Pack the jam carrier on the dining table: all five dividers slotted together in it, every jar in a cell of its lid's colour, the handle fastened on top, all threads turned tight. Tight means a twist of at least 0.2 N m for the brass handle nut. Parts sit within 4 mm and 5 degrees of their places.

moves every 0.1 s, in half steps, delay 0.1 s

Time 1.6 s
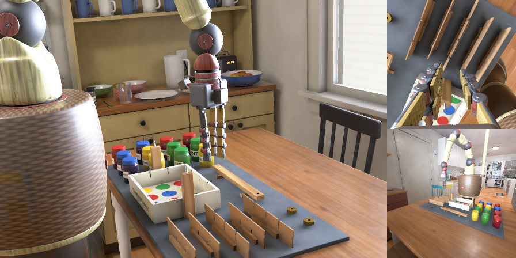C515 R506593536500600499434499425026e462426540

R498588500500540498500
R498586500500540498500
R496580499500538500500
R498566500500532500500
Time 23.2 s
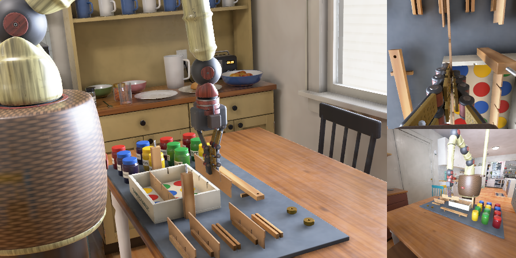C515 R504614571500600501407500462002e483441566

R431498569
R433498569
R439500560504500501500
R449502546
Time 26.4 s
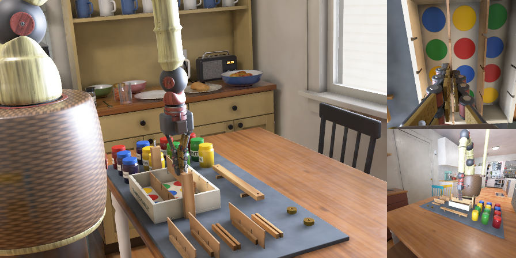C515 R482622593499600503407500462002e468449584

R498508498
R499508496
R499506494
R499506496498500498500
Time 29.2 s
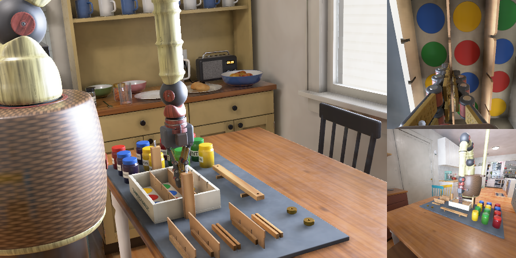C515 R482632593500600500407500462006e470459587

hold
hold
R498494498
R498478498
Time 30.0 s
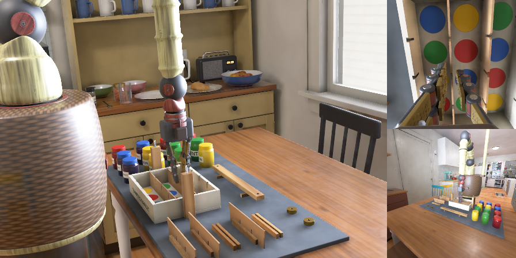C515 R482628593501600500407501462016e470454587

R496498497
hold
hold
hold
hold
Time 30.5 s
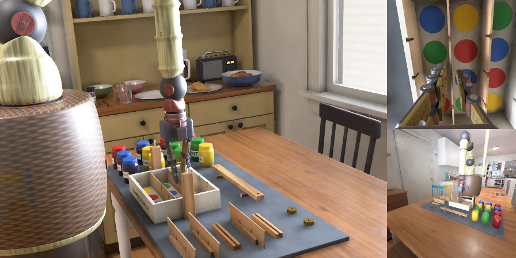C515 R482628593500600500407500462016e470454587

hold
R499478496500500500510
R496440497
R497406493
R497392485
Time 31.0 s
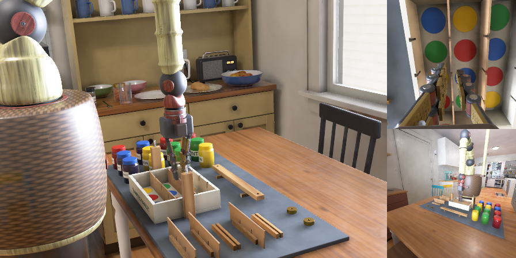C515 R483623593500600500407500462016e471449587

R494396464e490406464
R493406438
R492412405
R491424375
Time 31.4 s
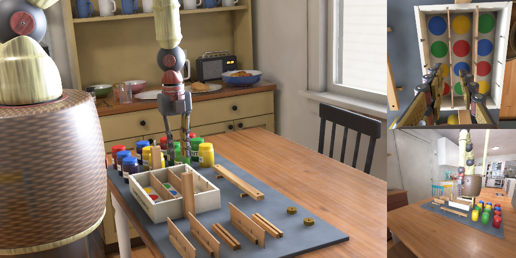C515 R483605590500600501407501462026e469432582

R491460366
R495492377
R500500384
R500500384
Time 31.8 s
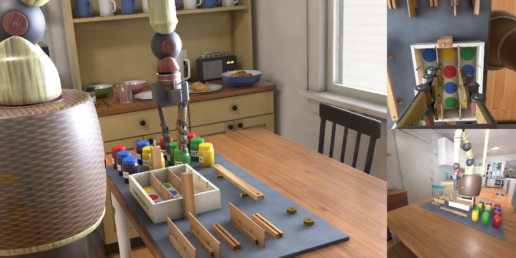C515 R482595565501600500407501462026e467422561

R498500382500498500500
R499498380
R498508382
R502524387
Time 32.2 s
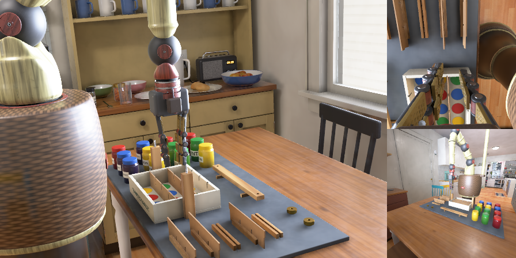C515 R482596541501600500408501461026e469422541

R503550403
R507574426
R504586452
R504580476
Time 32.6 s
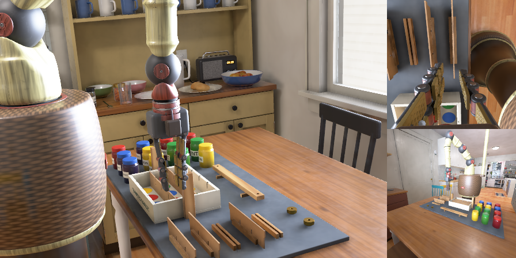C515 R481606521500600501408501462026e475433522

R499564492
R498542500
R496522501
Re453512522
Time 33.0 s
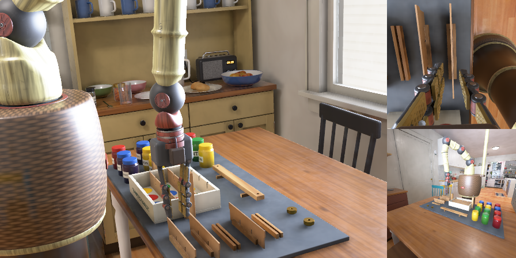C515 R482620518500600500408500462026e483446517

R498500500
Re445502523
Re447504523
Re447504523
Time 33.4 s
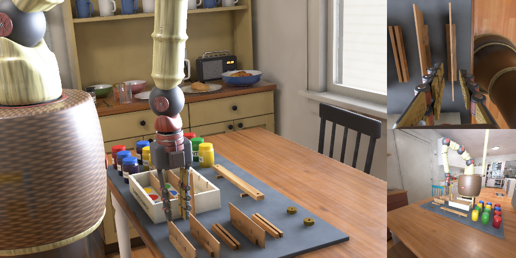C515 R482622518501600500408501462026e483448517

Re447502523
R499494504
R499494506
Re398506537
Re398508535
Re445502523
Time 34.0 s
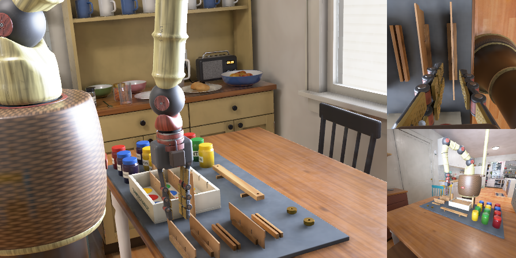C515 R482621518501600500408501462026e483447518

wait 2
R502510490
R504524478
R505544472500502500500
R506554477
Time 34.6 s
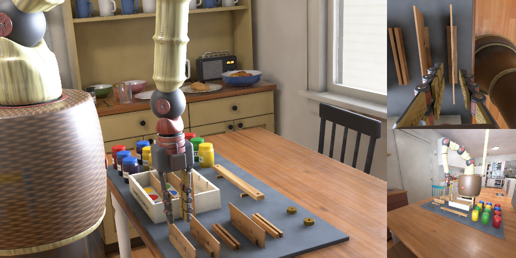C515 R483624516501600500408501461026e484450515

R502548488
R499532496
R498512502
hold
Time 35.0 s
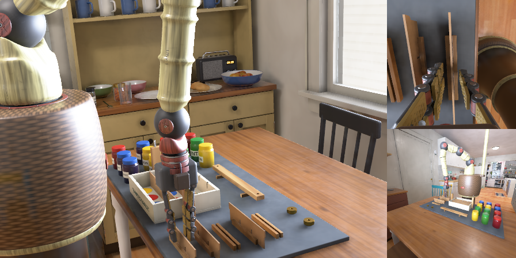C515 R484634513500600500407500462026e488460511

R498496502
R498498502500500500474
hold
R500498500
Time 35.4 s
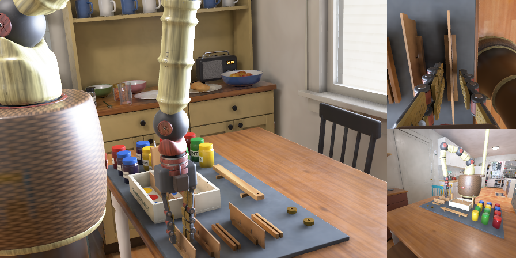C515 R483635513500600500407500462026e488461511

hold
hold
hold
hold
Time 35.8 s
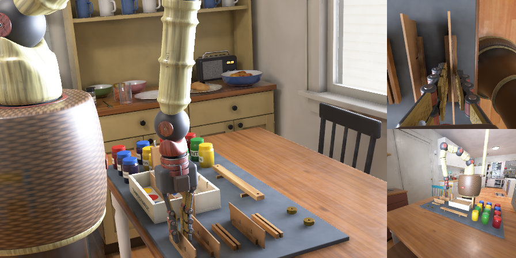C515 R484635513500600500407500462009e488461511

hold
hold
hold
hold
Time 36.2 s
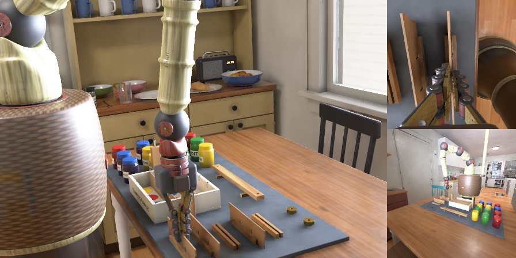C515 R484635513500600500407500462002e488461511

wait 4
R498498502
hold
hold
R498486502
R498474502
R498456502
R496442501
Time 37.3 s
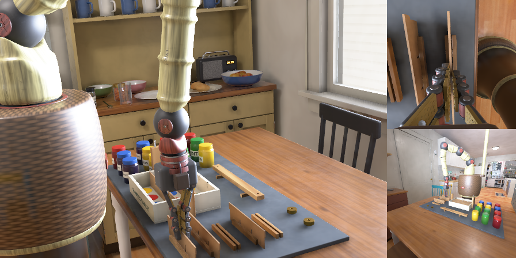C515 R484633513500600500407500462002e487459512

R498432502
R498430502
R498432502
R496438501
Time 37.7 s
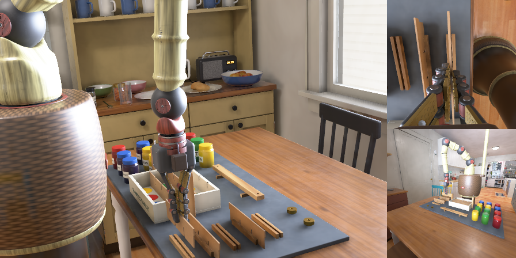C515 R484620513501600500407501462002e481446514

R498454500
R498468500
hold
R498492502
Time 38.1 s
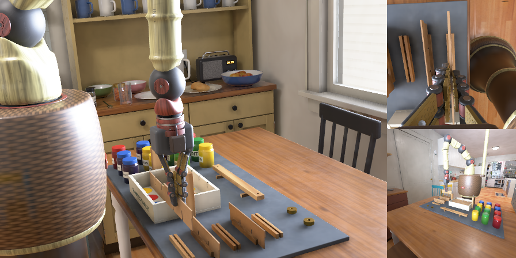C515 R483610513501600500407500462002e475437516

hold
hold
R498480502500494500500
R497458504500486500500
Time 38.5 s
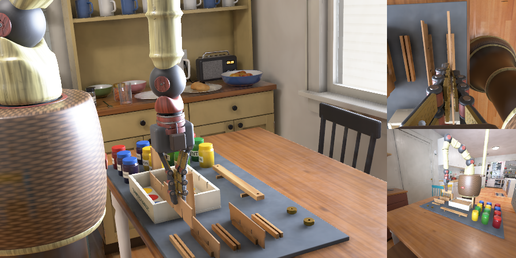C515 R483610513500600500408500462002e475436516

R497428508500476500500
R495412517502468500500
R493416537502464500500
R490432559502462500500
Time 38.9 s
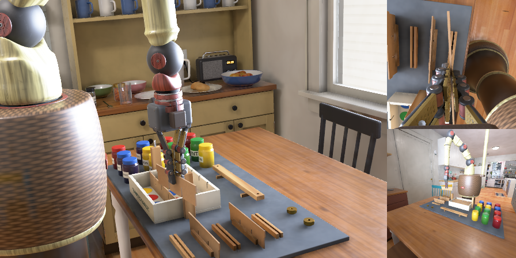C515 R483595515500600500416500446002e466425520

R486456583502460502500
R484476601502460502500
R483490611502462502500
R480496614502462500500
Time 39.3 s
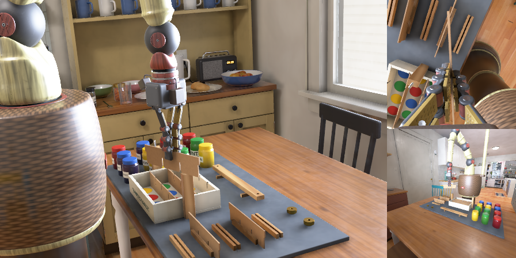C515 R480587532499600500434500425002e460416533

R482496615504464501500
R480496614504464503500
R482496613504464503500
R482496613502462500500
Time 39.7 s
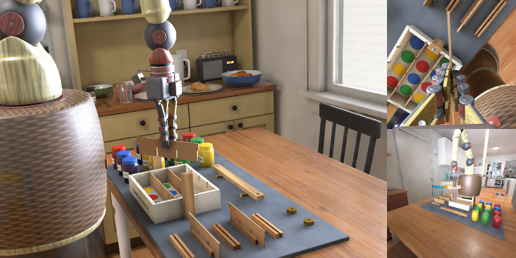C515 R477587556498600500456499410002e459415551

R482496613502462500500
R482496615502462502500
R482498613504464503500
R483500611504464503500
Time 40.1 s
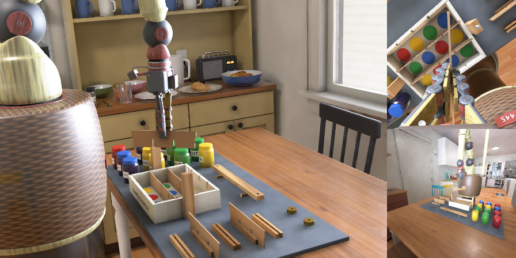C515 R473587580497600499481499402002e455415569

R484510603504462503500
R486526591502460502500
R490550571502460502500
R493570550504460501500
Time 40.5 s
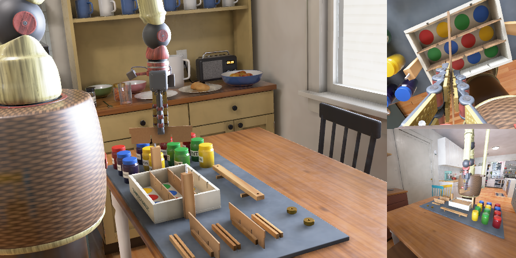C515 R470591600496600499508499400002e452419584

R496586526504464501500
R499590508502468500500
R498576500502476500500
R498558498502484498500
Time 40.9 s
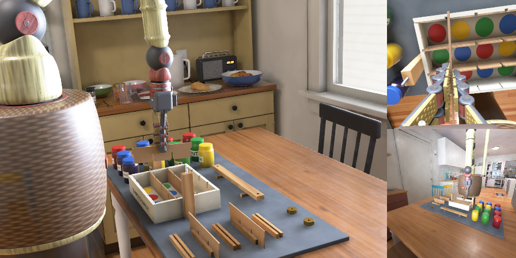C515 R470609606495600498533500405002e459434596

R496536497500492498500
R496522497
R498510500500498500500
hold
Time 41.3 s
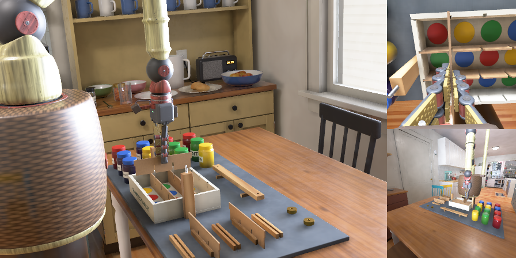C515 R470616606496600498538500407002e463443600

hold
hold
hold
hold
R499498496
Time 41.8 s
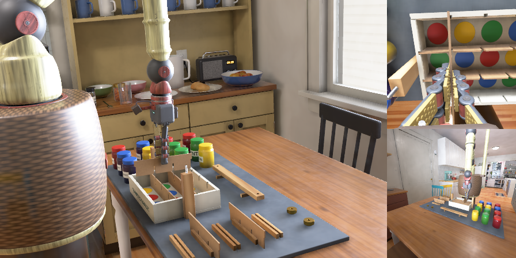C515 R470617606495600498538500408002e463443600

R497498493
hold
hold
Re495508493
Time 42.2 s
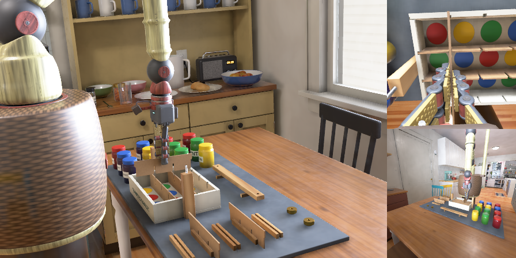C515 R470617605495600498538500408002e463443599

hold
R498500498
R498504498
R498508498
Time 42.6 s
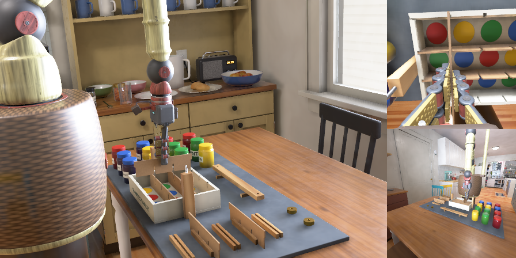C515 R470617605495600498538500408002e463444599

R498510498
R498510498
R498508498
R498508498
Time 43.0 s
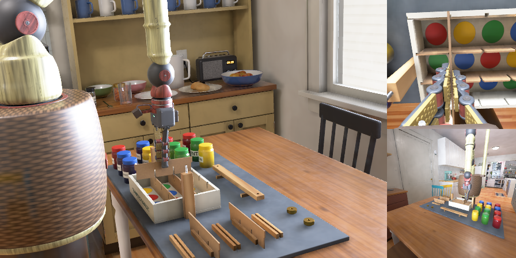C515 R470620605495600498538500407002e463446599

R498508498
R496508497
R494508497
R494508497
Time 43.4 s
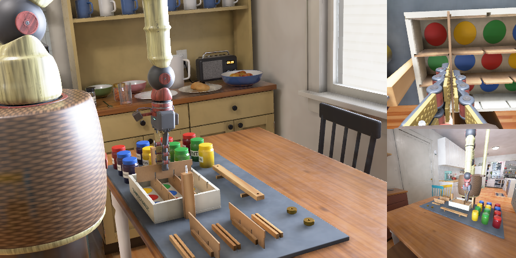C515 R470622605495600498538500408002e464448600

R496508497
R500508498
R500508498
R500506498
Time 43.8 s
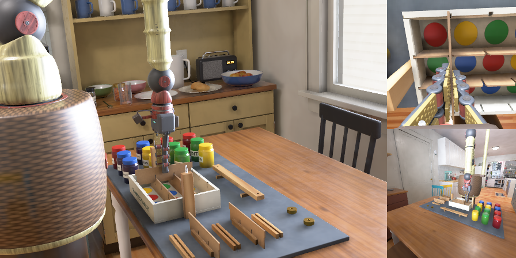C515 R470624605495600498538500408002e464450600

R498506498503502494500
R496506497503502492500
R493506495503500492500
R495506495
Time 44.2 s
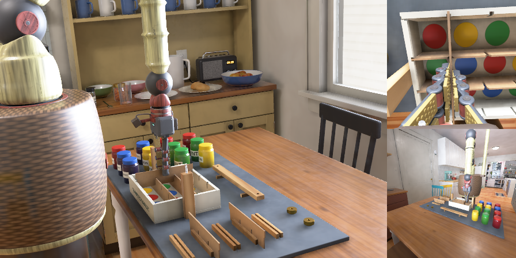C515 R470626605499600499537500407002e461452599

R495506495502500498500
R496508497
R496508497
R496508497
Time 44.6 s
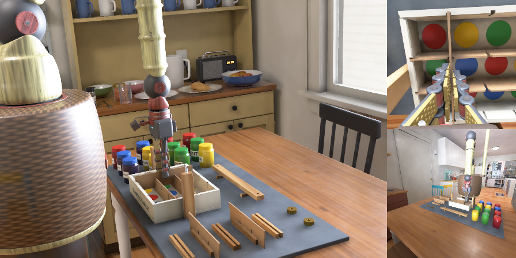C515 R470628605500600500537500407002e458454596

R496508497
R497510495
R497510495
R496508497
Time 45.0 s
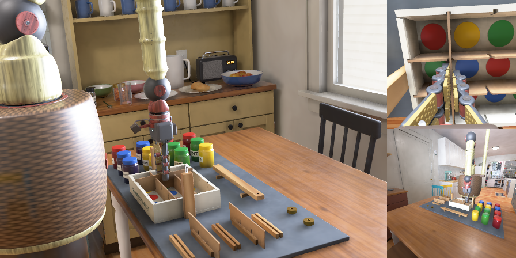C515 R470630605500600500537500407002e459457597

R496506497
R496506497
hold
hold
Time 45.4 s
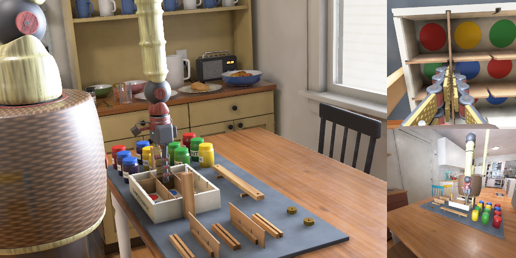C515 R470632605500600500537500407002e458459597

R496500497500500500510
hold
hold
hold
hold
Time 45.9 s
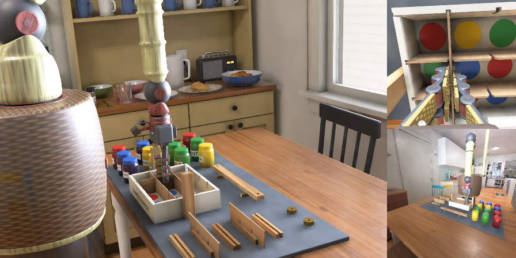C515 R469632605500600500538500407007e459459597

hold
R499496496
R499484496
R498468498500500500510
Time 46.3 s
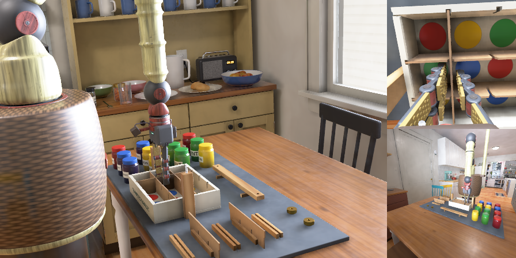C515 R469632605500600500538500407016e459459597

R498442500500506500500
R496422497500514500500
R498416498500520500500
R497426495500522500500
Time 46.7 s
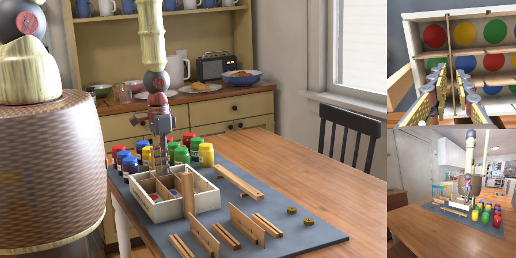C515 R469622605500600500533500406018e459449597

R497436493500520500500
R497442491500520500500
R500452488500518500500
R501464484500516502500
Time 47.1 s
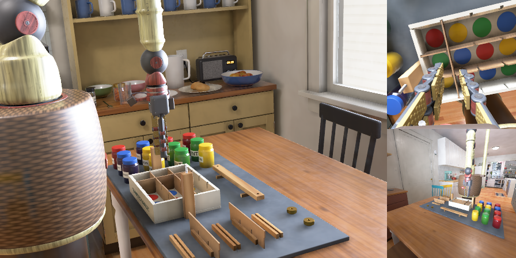C515 R470608605501600500519500402026e458435596

R500472480500516502500
R500474480500514500500
R500474478500514500500
R506472467498520500500
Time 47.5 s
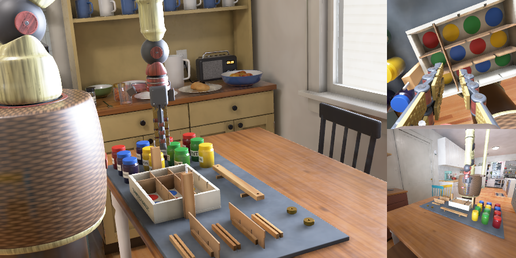C515 R471601602500600501508501400026e459428593

R515472438498528500500
R522478410498536500500
R529488393498538500500
R528498387498538500500
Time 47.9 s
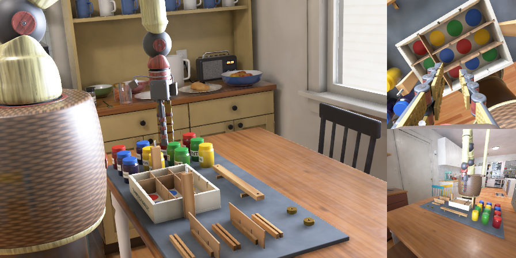C515 R474595591500600501490501401026e460422583

R528504385498536500500
R526504387498536500500
R526506387500536500500
R526504387500538500500
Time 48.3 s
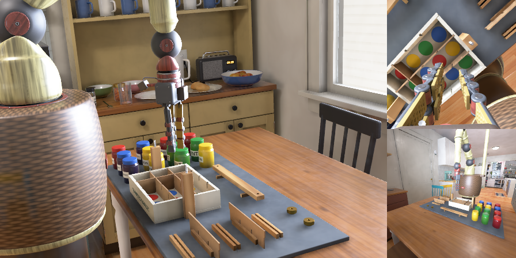C515 R482594568500600500464500407026e467421564

R528504387498538498500
R530504387498538498500
R528506387498538500500
R528516395498538500500
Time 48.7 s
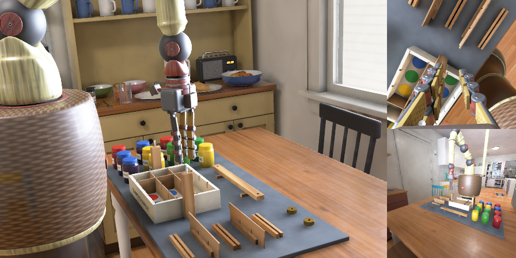C515 R488595546500600501440501420026e470422545

R526532411498538500500
R522552433498540500500
R514574454498540500500
R508586475498536500500
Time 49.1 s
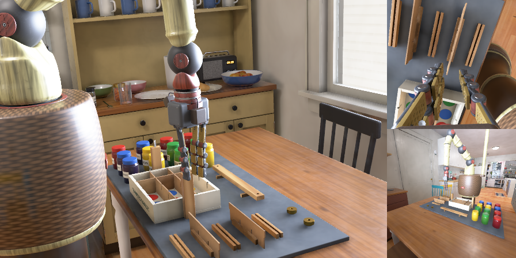C515 R494601527500600500421500439026e476429530

R501584492500530498500
R498566500500522498500
R496542501500514498500
R498522502500508498500
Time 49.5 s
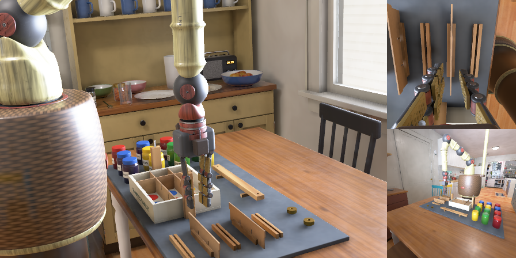C515 R495618523499600500409499458026e486444525

Re488516508
Re484508509
Re482504509
Re482506509
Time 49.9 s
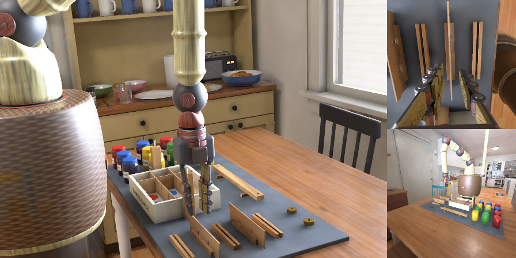C515 R495622523500600500408500461026e488448525

Re482506509
Re482506509
R500496502
R501496504
Re482504511
Re482504509
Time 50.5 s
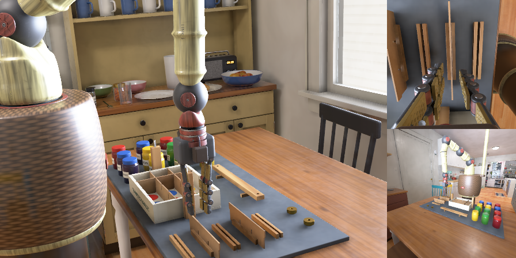C515 R495622524500600500408500461026e488448525

Re483504507
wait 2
R502508488
R506524477500502500500
R507544473
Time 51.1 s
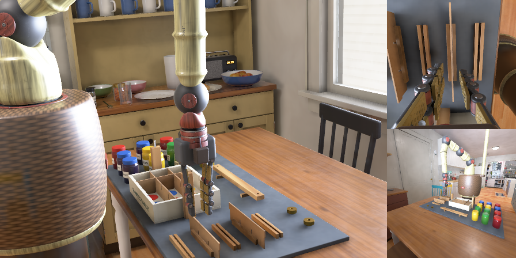C515 R496623522500600500408500461026e488448525

R506556477
R502548486
R501530496
R498512502
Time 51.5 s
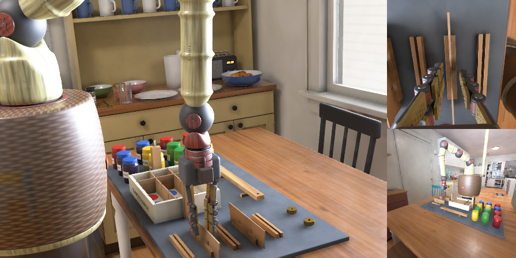C515 R497634518500600501407500462026e492459519

R495502503
hold
R498496502500500500474
hold
R500498502
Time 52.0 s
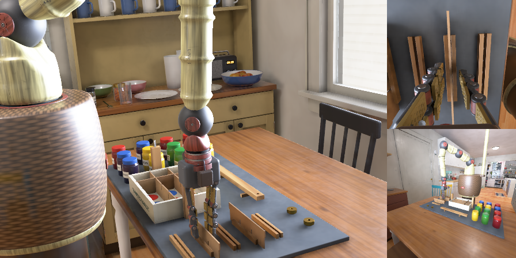C515 R497635518500600500407500462026e493461519

hold
hold
hold
hold
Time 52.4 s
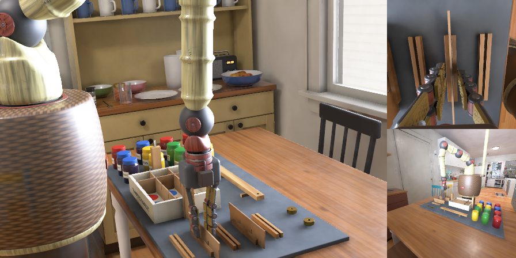C515 R497635518500600500407500462017e493461520

hold
hold
hold
hold
